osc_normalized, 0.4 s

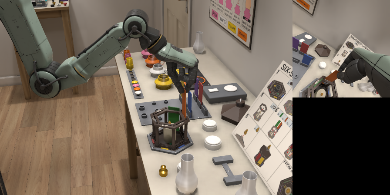R 542 -247 1048, 7 -6 -100, 90 -43 9, 0, tips 19 48 148, 22 65 150, 8 54 76, -13 52 67. Base. Camera 20 -1108 1556, 36 80 -47, 90 -43 -3

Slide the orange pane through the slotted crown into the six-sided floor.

[0.000, -0.001, -0.076, 0.000, 0.000, 0.000, 1.00, 0.000, 0.000, 0.000, 0.000, 0.000, 0.000, 0.000, 0.000, 0.000, 0.000, 0.000, 0.000, 0.000, 0.000, 0.000]
